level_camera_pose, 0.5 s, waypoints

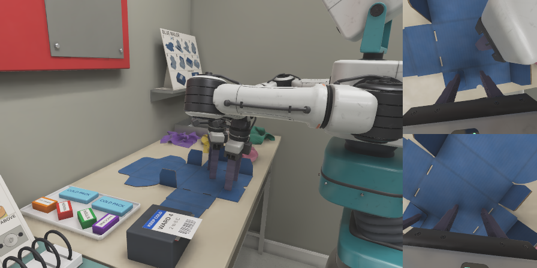R 52 413 953, -6 100 0, -6 0 100, 70. L 116 402 841, -7 99 11, 40 -7 91, 61. Base. Camera 429, 1 27 96, 100 -3 0
R513603488494600500494500600070 L529601460493599511540493591061 B500500500

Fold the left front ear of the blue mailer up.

R513606488493600500494500600070 L524587450493599511540493592061 B500500501
